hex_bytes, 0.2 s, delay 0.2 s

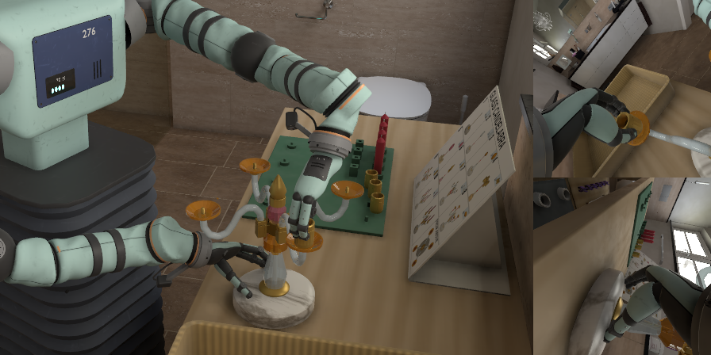R 0 782 1037, 74 59 -32, 45 -8 89, 79, tips 2 -5 103, 13 88 104, 3 85 105. L 73 572 897, -2 100 3, 35 -2 94, 23, tips 13 -21 104, 20 -57 105, 5 -57 105. Base. Camera 818, 1 48 88, 100 -2 0

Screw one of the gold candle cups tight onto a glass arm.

8008008008008008000718008008008008008008008008008008008008008008009C180182F8018017D18027FF7CF802800800800
